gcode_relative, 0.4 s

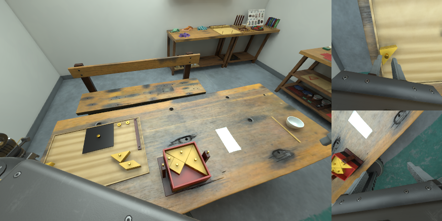R 432 -462 1209, 0 0 -100, 0 -100 0, 110. L 149 770 845, 0 0 -100, 22 -97 0, 28. Base. Head 16 48. Camera 125 21 1548, 64 18 -74, 27 -96 0

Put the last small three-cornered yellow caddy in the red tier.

T2 G91 G1 X-0.9 Y-0.1 Z-23.4
